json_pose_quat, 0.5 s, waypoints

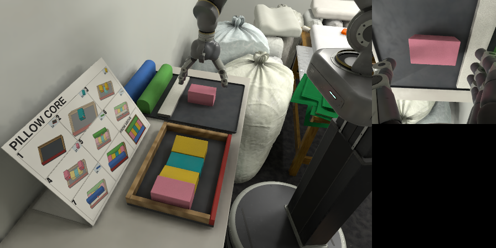R 455 -283 1005, 0 0 -100, 95 -32 0, 151, tips 0 -88 176, 30 86 178, 0 86 178, -30 86 178. Base. Camera 597 624 1572, -6 -74 -66, -100 7 2
{"arm": {"position": [0.455, -0.283, 1.005], "rotation": [0.002, -0.813, -0.582, 0.000], "gripper": 0.151, "thumb": [0.000, -0.088, 0.176], "index": [0.030, 0.086, 0.178], "middle": [0.000, 0.086, 0.178], "ring": [-0.030, 0.086, 0.178]}, "base": [0.000, 0.000, 0.000]}

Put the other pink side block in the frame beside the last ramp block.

{"arm": {"position": [0.455, -0.282, 0.994], "rotation": [0.000, -0.813, -0.582, 0.001], "gripper": 0.136, "thumb": [0.000, -0.078, 0.176], "index": [0.030, 0.075, 0.178], "middle": [0.000, 0.077, 0.178], "ring": [-0.030, 0.075, 0.178]}}
